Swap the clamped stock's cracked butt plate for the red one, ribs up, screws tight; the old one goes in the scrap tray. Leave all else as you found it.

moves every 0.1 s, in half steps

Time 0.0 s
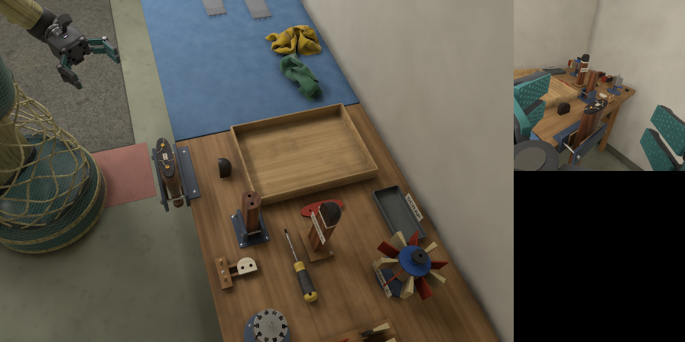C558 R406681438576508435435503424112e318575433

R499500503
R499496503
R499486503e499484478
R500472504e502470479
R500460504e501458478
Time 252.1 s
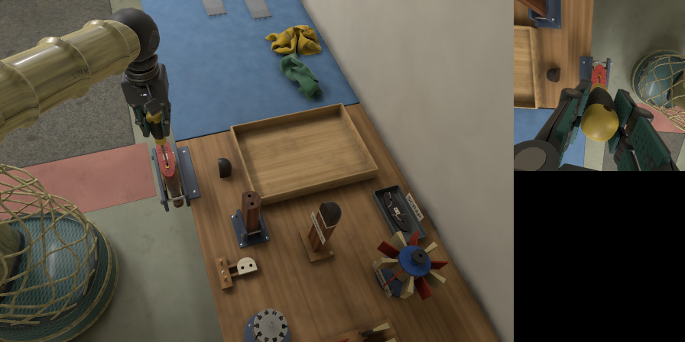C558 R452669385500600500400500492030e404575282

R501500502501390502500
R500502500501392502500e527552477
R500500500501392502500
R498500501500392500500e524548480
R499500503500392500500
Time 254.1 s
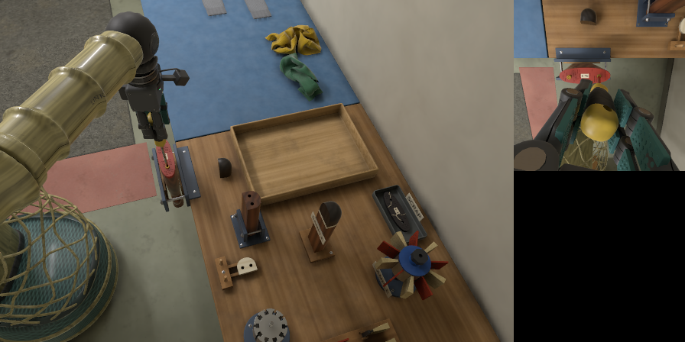C558 R452671385500600500490500401030e413593274

R501514502498600501500e486466517
R498514501499582498500e487472515
R500514500499566498500e490478511
R500514500500558500500
R502514499500556500500
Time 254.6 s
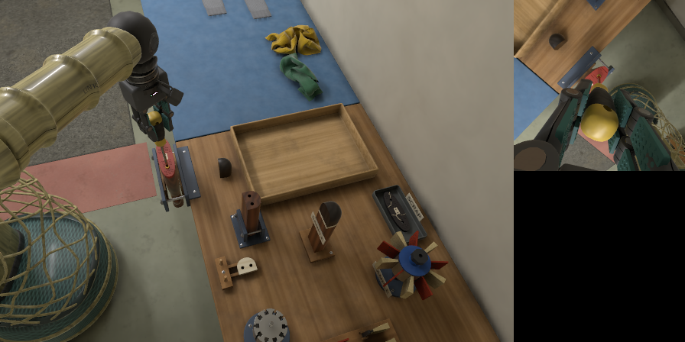C558 R452671385500600500426500433030e409584278

R500514500500556500500
R500514500500556500500e493482514
R500514500498556501500e495484513
R500514500498556501500e492482517
R500514500498556501500e490478518
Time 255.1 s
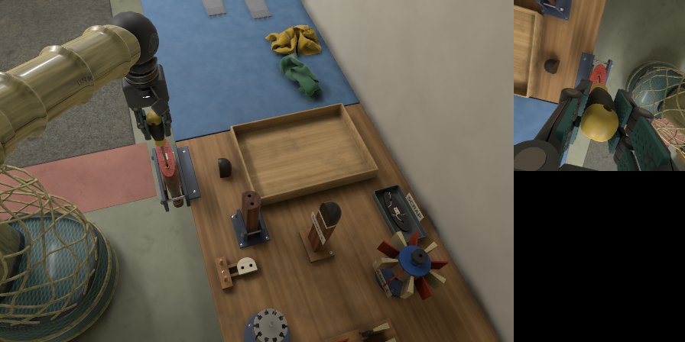C558 R452671386500600500402500479030e405578281

R500516500498554501500e489478520
R500516500498554501500e490476522
R500516500498556501500e489478520
R500516500498556501500e490476522
R500516500498556501500e489476525
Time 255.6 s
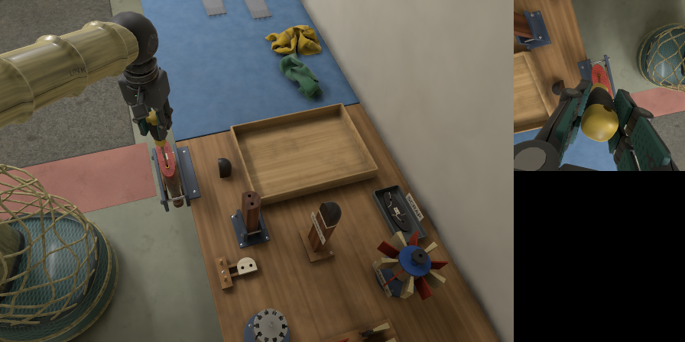C558 R452671386500600500403500525030e401571286

R500516500498556501500e487476526
R499516498498556501500e487478526
R499516498498556501500e488478527
R499516498498556501500
R500516500498556501500
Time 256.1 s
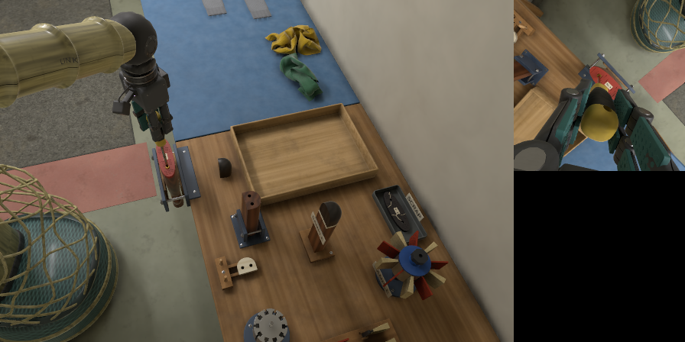C558 R452671386501600500432500573030e396563291

R500516500498556501500
R500516500498556501500e489480534
R500516500499556503500
R499516498499556503500
R499516498499556503500
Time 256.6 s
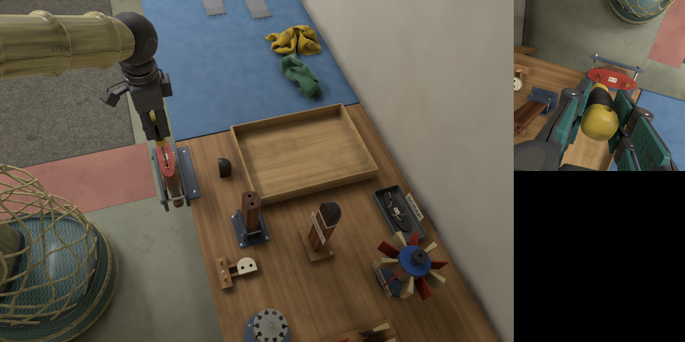C558 R452671386501600500477500597030e391556299

R498516501498556501500e485480540
R498516501496556502500e488482541
R500516500499554503500
R499516498499556503500
R499516498498556501500
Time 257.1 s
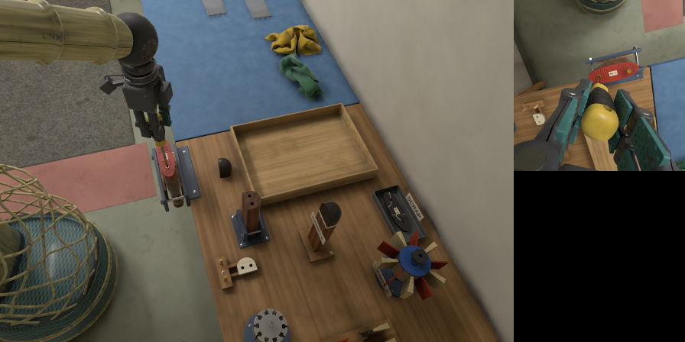C558 R452671386500600500529500596030e385550309

R500516500498556501500
R500516500498556501500e484486547
R503502501500496500500e503502497
hold
hold
